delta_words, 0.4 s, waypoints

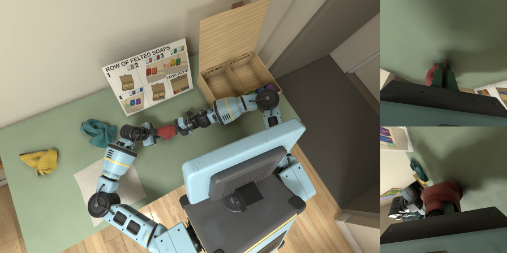R -18 1006 280, -85 46 -24, 50 85 -16, 4. L -58 1028 270, 59 79 17, -27 0 96, 8. Base. Camera 1868, 10 95 30, 99 -10 0

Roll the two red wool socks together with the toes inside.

R left 18 down 2 near 4 tipnear 12 cw 6 tipright 4 open 1 L near 1 tipaway 0 close 2 B500500500
